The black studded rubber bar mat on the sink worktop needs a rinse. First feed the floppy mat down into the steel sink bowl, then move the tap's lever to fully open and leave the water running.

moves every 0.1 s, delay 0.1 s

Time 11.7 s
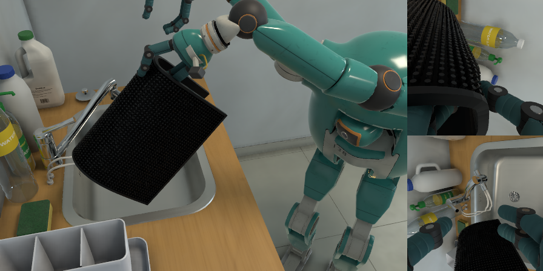C542 R468608484439577482574564522050t500466646i512533647m488533647e524611550 L468607419414551502449415485002t500510645i512490648m488490648e585610409

hold
hold
hold
hold
hold
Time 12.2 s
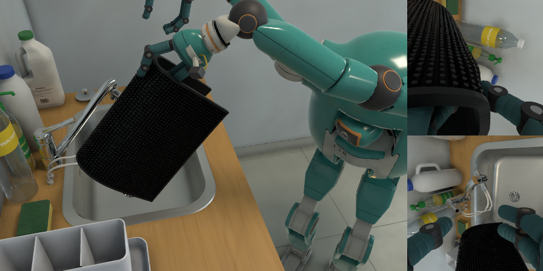C542 R468608484439577482574564522050t500466646i512533647m488533647e524611550 L468607419414551501449415485002t500510645i512490648m488490648e585610409

hold
hold
hold
hold
hold
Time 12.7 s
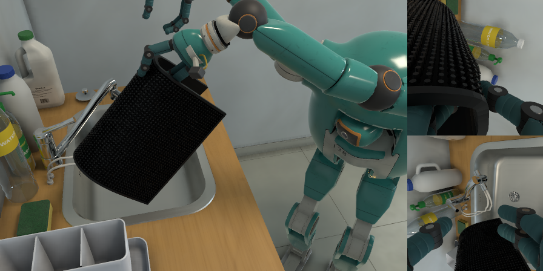C542 R468608484439577482574564522050t500466646i512533647m488533647e524611550 L468607419414551502449415485002t500510645i512490648m488490648e585610409

hold
hold
hold
hold
hold
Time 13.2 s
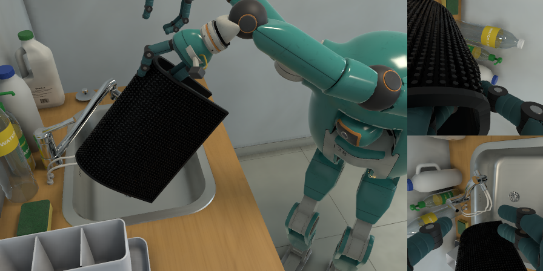C542 R468608484439577482574564522050t500466646i512533647m488533647e524611550 L468607419414551501449415485002t500510645i512490648m488490648e585610409

hold
hold
hold
hold
hold
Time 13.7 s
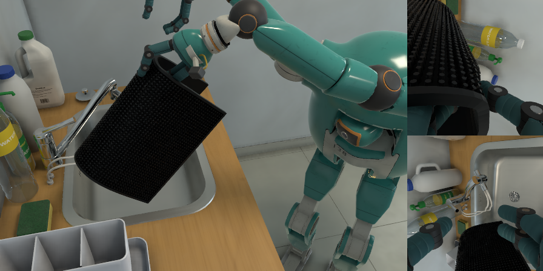C542 R468608484439577482574564522050t500466646i512533647m488533647e524611550 L468607419414551502449415485002t500510645i512490648m488490648e585610409

hold
hold
hold
hold
hold
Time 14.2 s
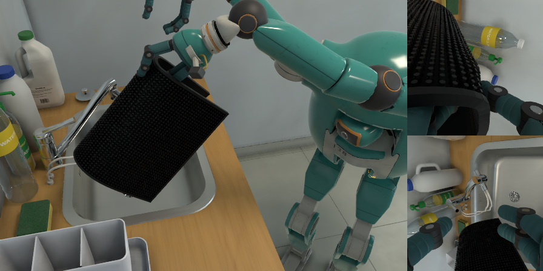C542 R468608484439577482574564522050t500466646i512533647m488533647e524611550 L468607419414551501449415485002t500510645i512490648m488490648e585610409

hold
hold
hold
hold
hold
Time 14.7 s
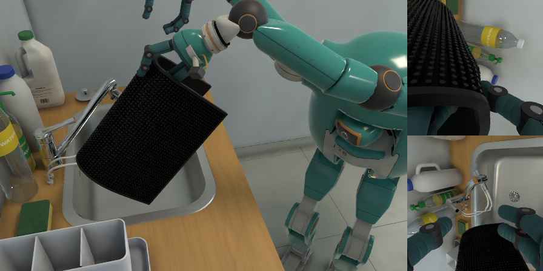C542 R468608484439577482574564522050t500466646i512533647m488533647e524611550 L468607419414551502449415485002t500510645i512490648m488490648e585610409

hold
hold
hold
hold
hold
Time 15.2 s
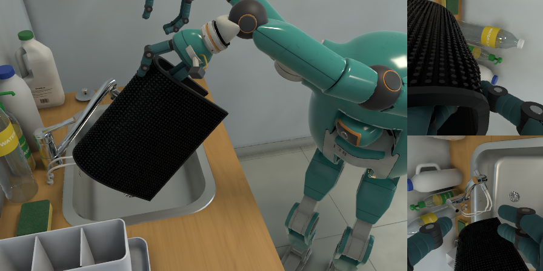C542 R468608484439577482574564522050t500466646i512533647m488533647e524611550 L468607419414551501449415485002t500510645i512490648m488490648e585610409

hold
hold
hold
hold
hold
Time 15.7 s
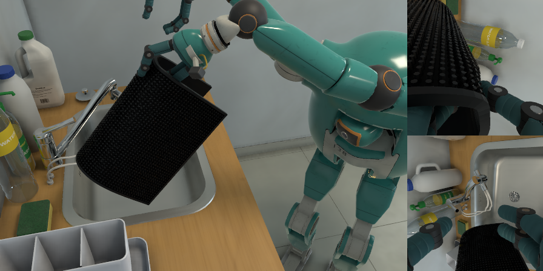C542 R468608484439577482574564522050t500466646i512533647m488533647e524611550 L468607419414551502449415485002t500510645i512490648m488490648e585610409

hold
hold
hold
hold
hold
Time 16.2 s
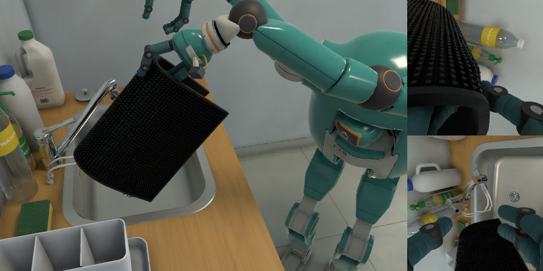C542 R468608484439577482574564522050t500466646i512533647m488533647e524611550 L468607419414551501449415485002t500510645i512490648m488490648e585610409

hold
hold
hold
hold
hold
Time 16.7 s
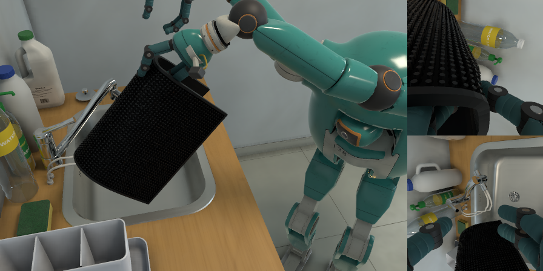C542 R468608484439577482574564522050t500466646i512533647m488533647e524611550 L468607419414551501449415485002t500510645i512490648m488490648e585610409

hold
hold
hold
hold
L498508499500500501500
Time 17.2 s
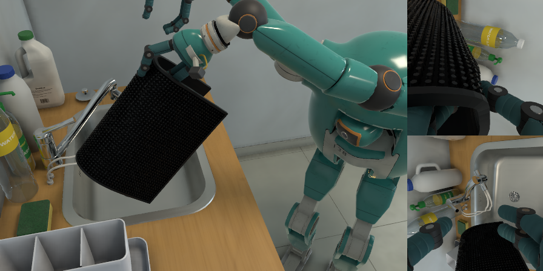C542 R468608484439577482574564522050t500466646i512533647m488533647e524611550 L468607419414551502449415485002t500510645i512490648m488490648e585610409

L496519499500499502500
L493530498499499503500
L492536497499499504500e498530482
L492540497499500505500e499529481
Re501500501 L492541497499500505500e500528485
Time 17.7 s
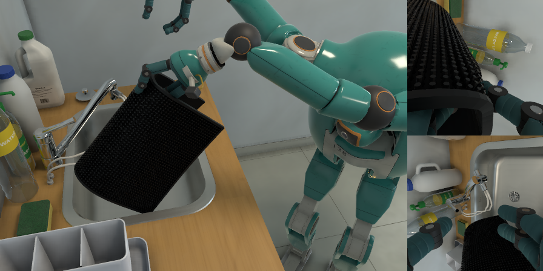C542 R468608484439577482574564522050t500466646i512533647m488533647e524611550 L465619418412548500452413485002t500510645i512490648m488490648e583620404

L492540500499500504500e499526492
L492542503498501503500e500524495
L493535512496504504500e500518498
L495534518495506504500e499515501
L496531524493508503500e499513505
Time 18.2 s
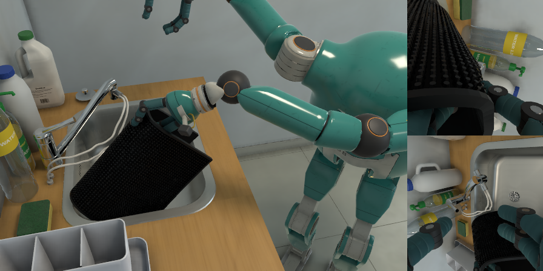C542 R468608484439577482574564522050t500466646i512533647m488533647e524611550 L460642419409542500458410490002t500510645i512490648m488491648e583634399

L496529527492508503500e498512509
L496530529493508503500
L497529528493509502500
L499529526493508500500e498505514
L502528522493507499500
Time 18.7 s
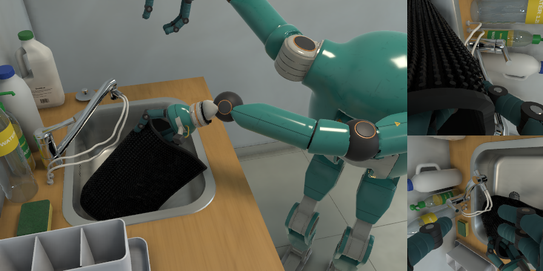C542 R468608484439577482574564522050t500466646i512533647m488533647e524610550 L458660434408538509462408508002t500510645i512490648m488491648e582641405

L506527517493506497500
L508528514494505495500
L509527512494504494500
L510527511494503494500
L510527511494503493500
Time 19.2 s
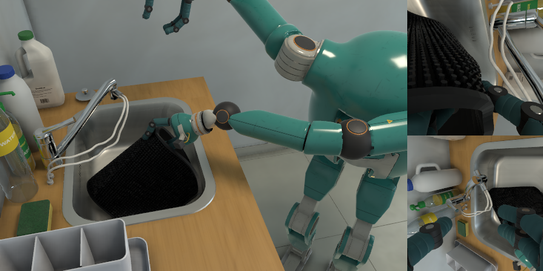C542 R468608484439577482574564522050t500466646i512533647m488533647e524610550 L461677445413547514457413524002t500509644i512489648m488492648e582646410

L510527511495503493500
L508523509495503494500
L506518507496503496500
L504509503
L502503501499500499500
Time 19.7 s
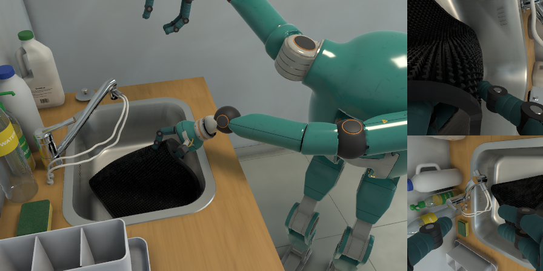C542 R468608485439577482574564522050t500466646i512533647m488533647e524610550 L466690450419556514450420533001t500509644i512489648m488492648e582649413

L500500499499500499500
hold
hold
hold
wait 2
Lt500481489i500519490m500518490
